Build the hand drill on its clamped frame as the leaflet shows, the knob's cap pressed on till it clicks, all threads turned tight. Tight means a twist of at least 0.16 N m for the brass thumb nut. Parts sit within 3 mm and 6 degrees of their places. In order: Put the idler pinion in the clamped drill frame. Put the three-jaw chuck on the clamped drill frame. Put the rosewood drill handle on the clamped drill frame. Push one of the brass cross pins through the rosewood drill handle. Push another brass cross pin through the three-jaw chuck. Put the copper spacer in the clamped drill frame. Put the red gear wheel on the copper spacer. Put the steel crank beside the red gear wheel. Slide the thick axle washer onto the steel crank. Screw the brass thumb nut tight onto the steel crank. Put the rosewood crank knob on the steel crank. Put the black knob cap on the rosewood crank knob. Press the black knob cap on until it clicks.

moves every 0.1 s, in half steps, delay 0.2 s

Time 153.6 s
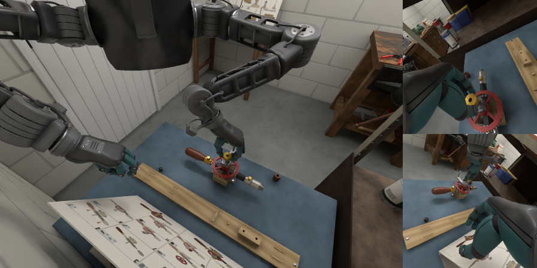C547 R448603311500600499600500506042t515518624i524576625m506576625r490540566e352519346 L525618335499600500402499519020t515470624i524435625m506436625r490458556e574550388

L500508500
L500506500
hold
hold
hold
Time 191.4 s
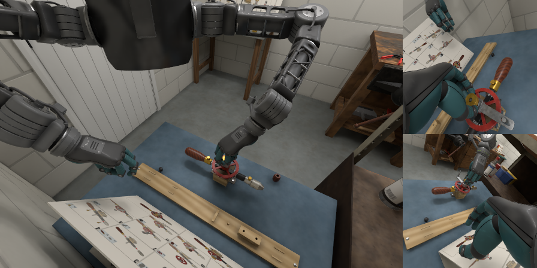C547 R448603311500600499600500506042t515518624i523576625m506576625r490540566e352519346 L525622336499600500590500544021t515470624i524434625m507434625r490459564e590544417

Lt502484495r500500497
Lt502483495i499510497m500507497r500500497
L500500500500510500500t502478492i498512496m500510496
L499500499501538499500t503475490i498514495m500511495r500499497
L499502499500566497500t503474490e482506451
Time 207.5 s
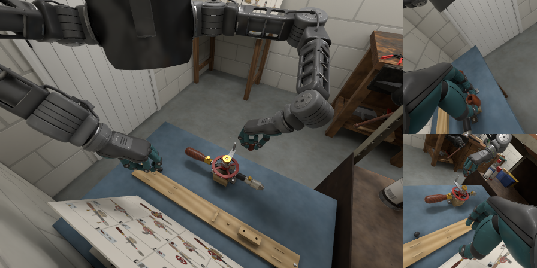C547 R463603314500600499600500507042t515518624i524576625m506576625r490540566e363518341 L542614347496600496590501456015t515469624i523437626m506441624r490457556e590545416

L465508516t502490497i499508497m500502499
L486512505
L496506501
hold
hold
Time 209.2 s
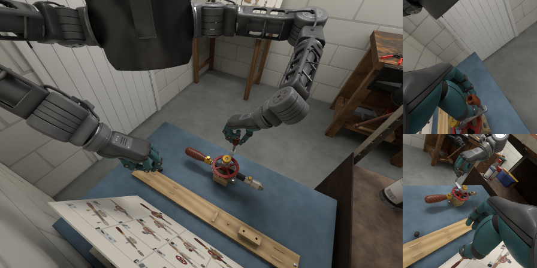C547 R463603314500600499600500507042t515518624i524576625m506576625r490540566e363519341 L533617351495600497588503452016t515470624i524437625m506441624r490457556e589546415

L497536497
L499528499501500499500
L499516499
L500508497
hold
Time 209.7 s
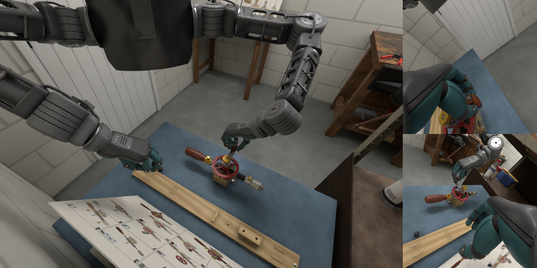C547 R463603314500600499600500507042t515518624i524576625m506576625r490540566e363519341 L532625350496600498587503452015t515470624i524437625m506441624r490457556e588549412

L500502500t501489497i498509497m500503499
Lt501487497i498510497
Lt501490498i499508498
Lt501497499i500503499m500501499
Lt500501500i500499500m500499500
Lt500503500i500497500m500496500
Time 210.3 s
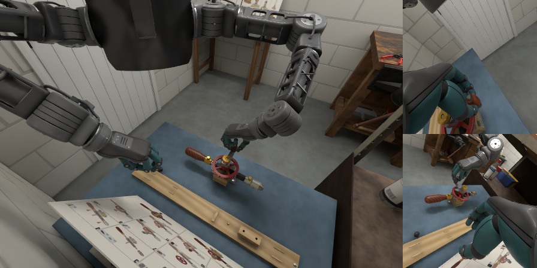C547 R463603314500600499600500507042t515518624i524576625m506576625r490540566e363519341 L533625350496600498587503452015t515469624i524437625m506441624r490457556e588549412

Lt500505500i500495500m500494500
Lt500507500i500493500m500491501r500502504
Lt500504500i500495500r500503506
Lr501503507
Lm500498500r500501506
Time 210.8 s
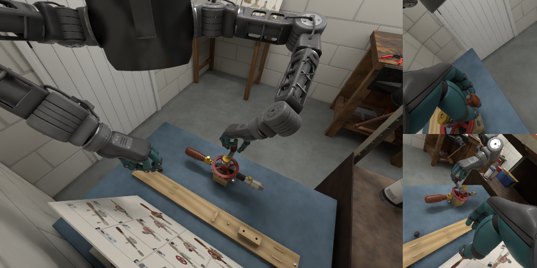C547 R463603314500600499600500507042t515518624i524576625m506576625r490540566e363519341 L532625350496600498588503452031t515477624i524430625m506432625r490459559e588549412

hold
Lr500499503
hold
hold
R486490505 L500480500
R467480509 L497460500i500501500
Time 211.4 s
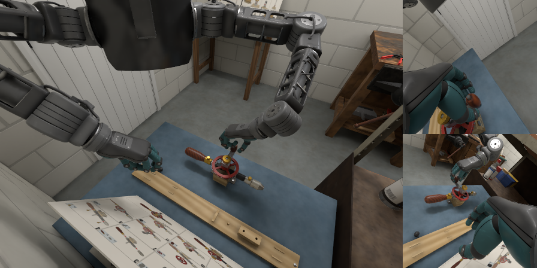C547 R463603314500600499600500507042t515518624i523576625m506576625r490540566e363519341 L532625350496600498588503452032t515477624i524429625m506430625r490460566e588549412

R443470515 L470448498500502500500t501493499i499504499m500503499r500500499e496478493
R426466520e425496543 L439450494t500497500i500503500m500503500r500501500e488476473
R413462524e405520553 L410464488500506500500t501490498i499505499m500504499r500500499e478482452
R407466526501502501500e397548560 L397486486501508499500t500501501i500500501m500501501r500500501e470494438
R407464526e406550563 L392504486501508499500t500494498i500503499m500503499r500500499e462498426
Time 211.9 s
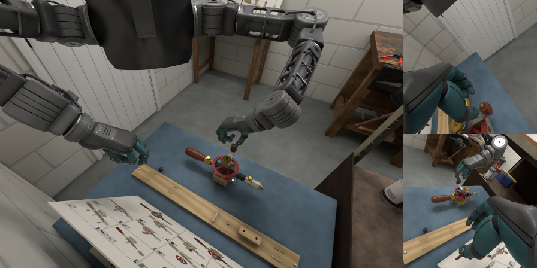C547 R450597317501600498600499507042t515518624i523576625m506576625r490540566e346519350 L525615349496600498587502451025t515473624i524433625m506432625r490460566e586545407

R414468522e419552562 L392514486501510499500t499504501i500499500m500499501r500500501e453502423
R433476519e442542552 L394524486501512499500i500499500e446508422
R451484515 L397530486500512500500e438512421
R474490508 L400538486499512499500
L401544485499510499500
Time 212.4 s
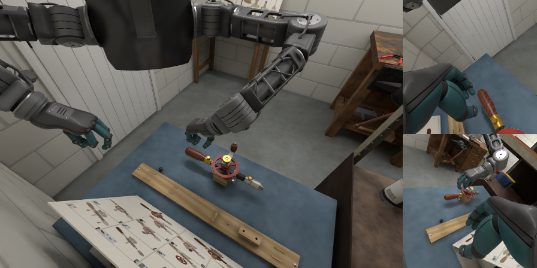C547 R429589323500600499600500506042t515518624i524576625m506576625r490540566e327530365 L497617345498600500582502443024t515472624i523433625m506433625r490460566e574546387

L404552488501510499500
L410558488501508499500e421534442
L417564490500508500500e427532453
L431566490e433536464
L455560496497502500500
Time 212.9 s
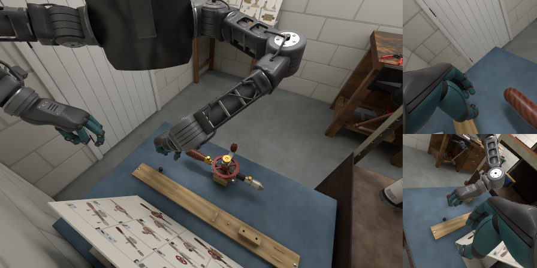C547 R427588324500600499600500506042t515518624i523576625m506576625r490540566e327530366 L472630342500600501576501436025t515473624i523433625m506433625r490460566e554554371

L479548498
L493528498
L499510499500500500500
hold
hold
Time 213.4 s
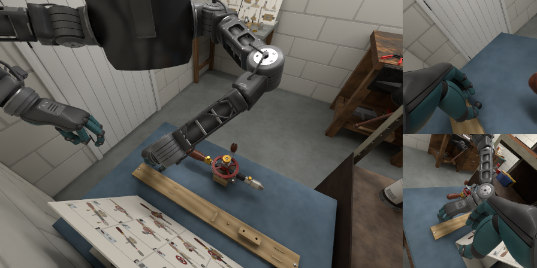C547 R427588324500600499600500506042t515518624i523576625m506576625r490540566e327530366 L464642341500600500575500434025t515473624i523433625m506433625r490460566e547560368

L503512500
L503524500
L501530501
L500524500
L500514500
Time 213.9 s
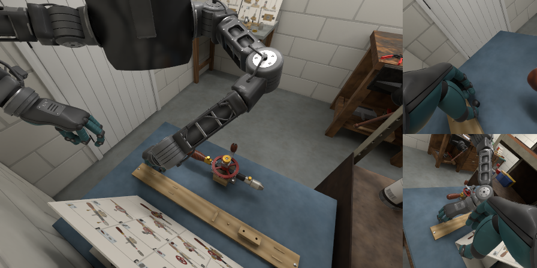C547 R427588324500600499600500506042t515518624i523576625m506576625r490540566e327530366 L464646341500600500575500434025t515473624i523433625m506433625r490460566e547562369

hold
hold
L499502499
Lt500496500i500504500m500505500
hold
Lt500496500i500505500m500505500
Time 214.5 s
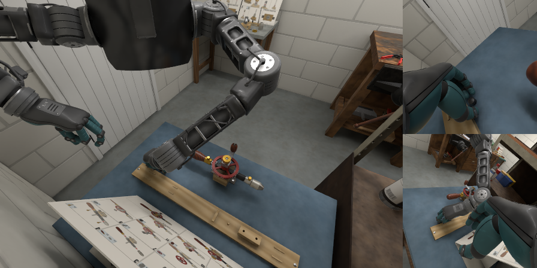C547 R427588324500600499600500506042t515518624i523576625m506576625r490540566e327530366 L464648341500600500575500434025t515473624i524433625m506433625r490460566e546563369

Lt500496500i500505500m500505500
Lt500496500i500505500m500505500
Lt500496500i500505500m500505500
Lt500496500i500506500m500505500
Lt500496500i500506500m500505500
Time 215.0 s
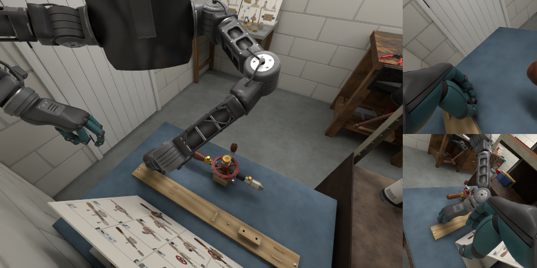C547 R427588324500600499600500506042t515518624i523576625m506576625r490540566e327530366 L464648341500600500575500434011t515467624i524440626m506442625r490460566e546563368

Lt500501500i500503500m500506500
Lt500496499i499503499m500502499r500500499
L503504500500500500500t501491497i499504498m500502498r500500497
Lt501488497i499504498m500502498
Li499505498m500504498r500500497
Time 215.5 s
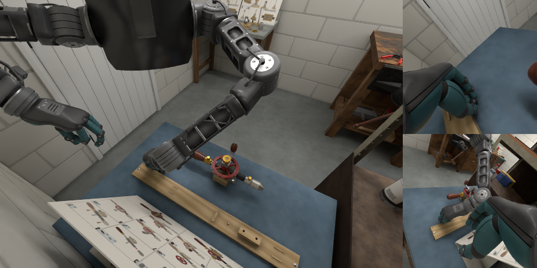C547 R427588324500600499600500506042t515518624i523576625m506576625r490540566e327530366 L464648341500600500575501434008t515467625i524442626m506445626r490460565e546563369

Li499506498r500500497
Lr500500497
Lr500500497
hold
L501500501r500499497
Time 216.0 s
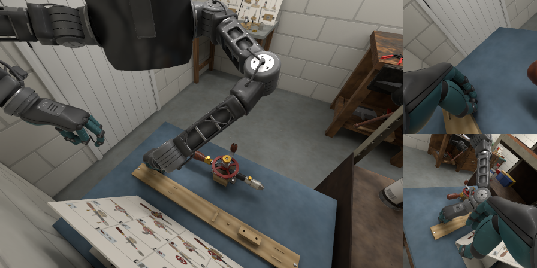C547 R427588324500600499600500506042t515518624i523576625m506576625r490540566e327530366 L464648341499600500575501434007t515465624i524442626m507445626r490460560e546563369

L508484503e510484502
L521464505e527472508
L549448506499498501500r500499498e552462520
L576444511499494501500e571462535
L594444513499492501500e587460553
L600446516497490503500e590462564
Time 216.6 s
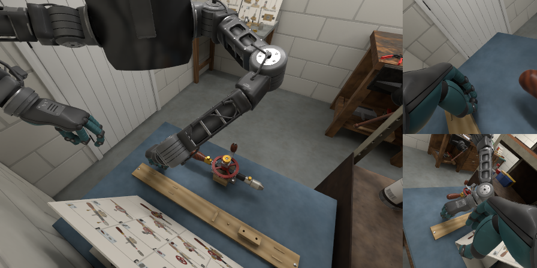C547 R427588324500600499600500506042t515518624i523576625m506576625r490540566e327530366 L469642341499600500576500435007t515465624i524442626m507445626r490459557e551559370

L603450516497490503500e588468574
L606452517497488503500e579472579
L606456517497488503500e572478583
L606456517497488503500e566480586
L607460518497488503500e555488588
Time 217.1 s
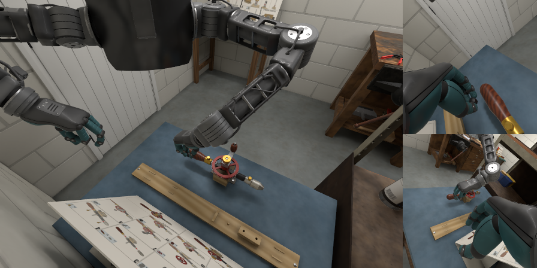C547 R427588324500600499600500506042t515518624i523576625m506576625r490540566e326530366 L494628345497600496581500442007t515465624i524442626m507445626r490458556e574550388

L608460517497490503500e549488591
L607466515499492501500e538490582
L599472515499494501500e529494572
L575488510e517496547
L548504507
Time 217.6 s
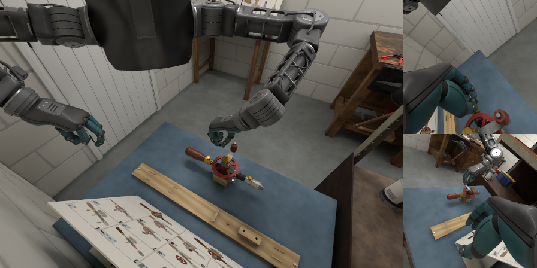C547 R427588324500600499600500506042t515518624i523576625m506576625r490540566e327530366 L525616350494600492587501451007t515465624i524442626m507445626r490458556e589545415

L521508502
hold
hold
L500500500
hold
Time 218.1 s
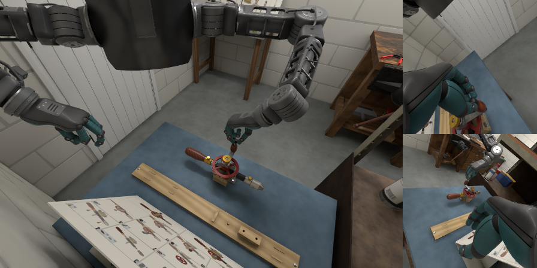C547 R427588324500600499600500506042t515518624i523576625m506576625r490540566e327530366 L533616352494600492587501451007t515465624i524442626m507445626r490458556e590546418

L499500499497500497500
L497502497
L499506499
L499510499
L499510499
L499510499
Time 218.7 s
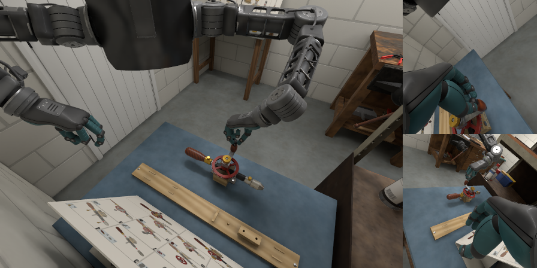C547 R427588324500600499600500506042t515518624i523576625m506576625r490540566e327530366 L533617351496599491587499451007t515465624i524442626m507445626r490458556e590546418

hold
hold
hold
Lt501495499i499503499m500502499
Lt499500500i500501500m500501500
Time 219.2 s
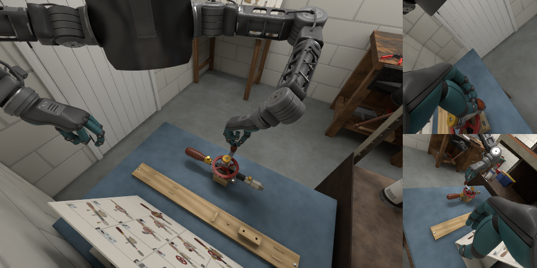C547 R427588324500600499600500506042t515518624i523576625m506576625r490540566e327530366 L533619351496599491587499451007t515465624i524442626m507445626r490458556e590546417

Lt500502500i500498500m500498500
Lt500504500i500495500m500495500
Lt500505500i500494500m500491500r500501502
Lt500504500m500493500r500501505
Lt500501500i500498500r500501506
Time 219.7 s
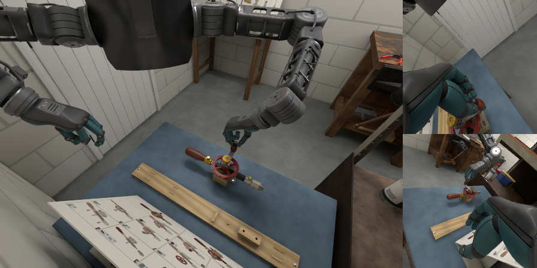C547 R427588324500600499600500506042t515518624i523576625m506576625r490540566e327530366 L533619351496599491587499451013t515469625i524439626m507442626r490458556e590546417

Lt500499500i499500500r500501506
L500496500m500501500r500501505
L500490503
L500486503t501495499i500503499m499502499r500500502
L500486503t501489497i500506498m499504498r500500499
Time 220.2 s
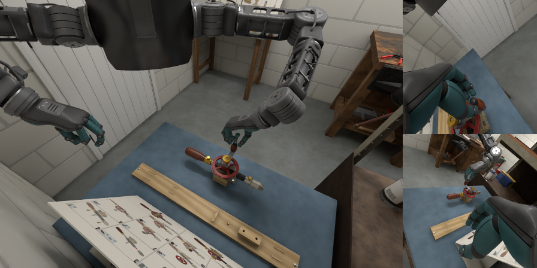C547 R427588324500600499600500506042t515518624i523576625m506576625r490540566e327530366 L533618351496599491587499451019t515470625i523436626m507437626r490460565e590546417

L500490503t500495499i500503499m500502499r500500501
Lt501492498i499504499m500504499r500500498
Lt501489496i499505499m500506498r500500497
L500500500t500500501i500502501m500502501r500500501
Lt499503502m500502501
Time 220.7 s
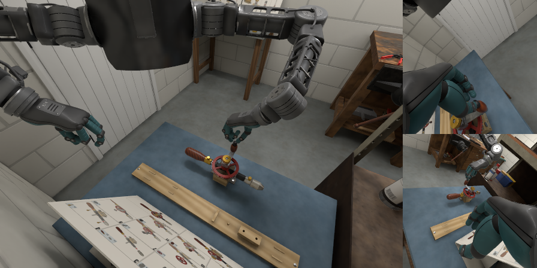C547 R427588324500600499600500506042t515518624i523576625m506576625r490540566e327530366 L533616352496599491587499451001t516459622i523443624m506442624r490460564e590546418

Lt499505503i501501501m500501502
Lt500500501i501504500m500504500
Lt500497500i500505500m500504500
Lt500496500i500505500m500504500
Lt500498500i500502500m500499500
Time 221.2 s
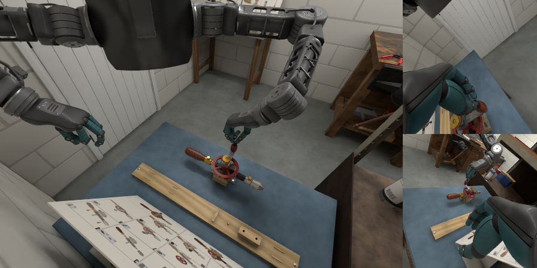C547 R427588324500600499600500506042t515518624i523576625m506576625r490540566e327530366 L533616352496599491587499451001t515461624i524445625m506445625r490460566e590546418

L500504500t501487495i498507497m500506497r500500498
L501510499t503473487i496514494m499513493r500500497
L501512499t506463477i495519490m498519489r500500497
L501514499t504470483i496516492m498514492r500500497
L501518499t503475487i497514493m498510494r500500497
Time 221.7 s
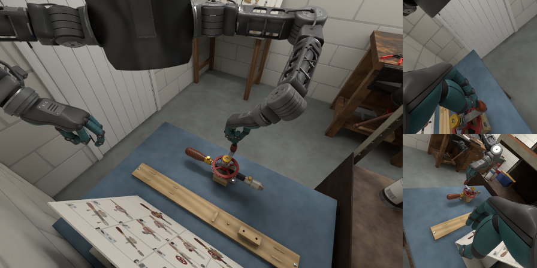C547 R427588324500600499600500506042t515518624i523576625m506576625r490540566e327530366 L533617352496599491587500451000t515455623i523449625m507451623r490460564e590546418

L501520499t502481491i497511495m499507496r500500497
L501524499t501486494i497508497m499504498
L500528500t500492497i496505498m499502499r500499499
Lt500499500i498504498m500501500
L497526500r500499501
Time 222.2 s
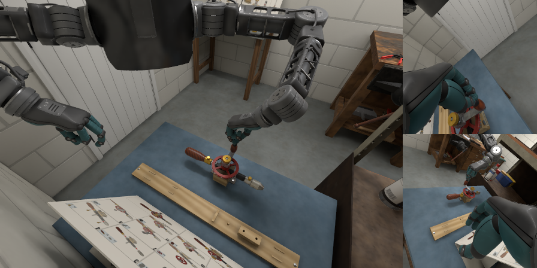C547 R427588324500600499600500506042t515518624i523576625m506576625r490540566e327530366 L534617351496599491587499451000t516453622i524447626m506450624r490460560e590546418

hold
Lr500500502
L496524501
L494514503
L491502503
L491494503
